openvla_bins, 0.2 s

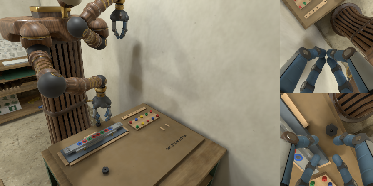R -265 174 1275, -4 89 46, 53 -37 76, 56, tips 0 -39 178, 36 0 178, 0 36 178, -36 0 178. L -147 -414 1308, -5 88 47, -57 36 -74, 10, tips 0 14 179, 14 0 178, 0 -15 179, -14 0 178. Base. Camera 867, 4 -89 -46

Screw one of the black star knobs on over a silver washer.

121 129 130 128 115 121 79 128 128 128 128 128 128 128 128 128 128 128 128 128 128 128 128 128 128 13 128 128 128 128 128 128 128 128 128 128 128 128 128 128 128
